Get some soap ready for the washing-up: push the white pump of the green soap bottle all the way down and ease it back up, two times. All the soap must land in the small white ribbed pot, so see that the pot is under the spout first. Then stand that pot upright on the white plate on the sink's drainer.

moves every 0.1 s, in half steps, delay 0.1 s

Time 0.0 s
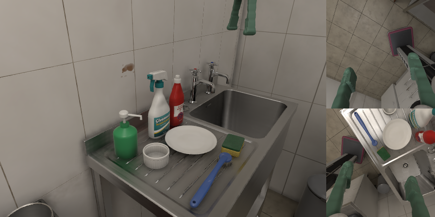C525 R556517409500600500490500599100e617469403 L586533235500600500490500599100e639477208

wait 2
R499502504
R498508513
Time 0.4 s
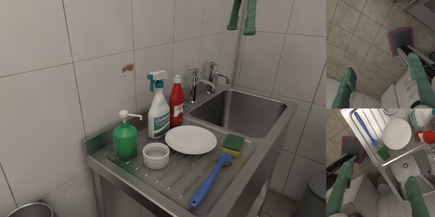C525 R556518409500600500490500599100e617469403 L586533235500600500490500599100e639477208

R495514521500498500500
R493520527
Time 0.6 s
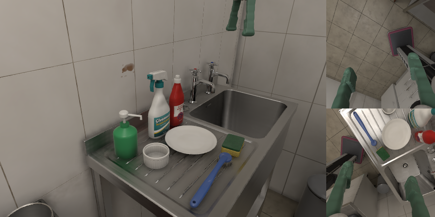C525 R555519411500600500489500599100e616470406 L586534234500600500490500599100e639477208

R490526535500498503500
R489532539502498504500
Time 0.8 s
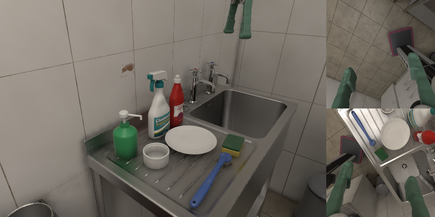C525 R554522415499600500489500599100e616474410 L586534234500600500490500599100e639477208

R486540542
R481546546500496503500
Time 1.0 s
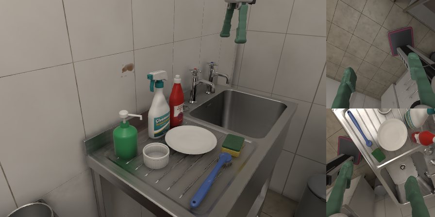C525 R553525418498600500488500599100e616476413 L586533234500600500490500599100e639477208

R475554544502494504500
R472562542504496505500
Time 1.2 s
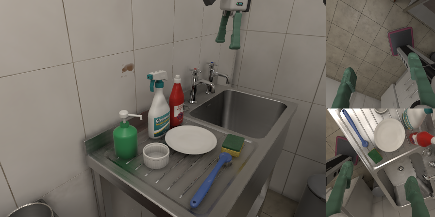C525 R550532424497600500486499599100e613485420 L586533235500600500490500599100e639477208

R467570538502496507500e481586553
R464576533501496508500e478596551
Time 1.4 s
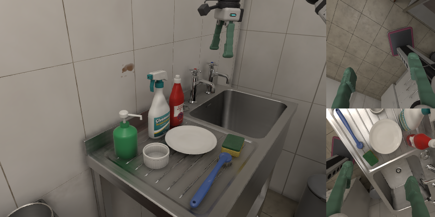C525 R548538428496600501485498599100e613489423 L586533234500600500490500599100e639477208

R459580525501496508500
R455584517500496510500
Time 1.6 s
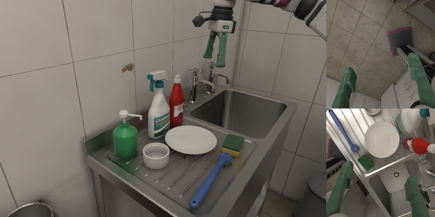C525 R543548432492600501483498599100e609505431 L586533235500600500490500599100e639477208

R451586506502496511500
R451588496502498511500
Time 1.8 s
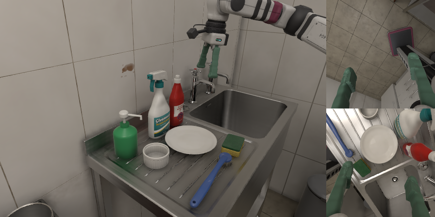C525 R539556433489599500482498598100e607511432 L586533235500600500490500599100e639477208

R447586484501498513500
R447584474499498514500
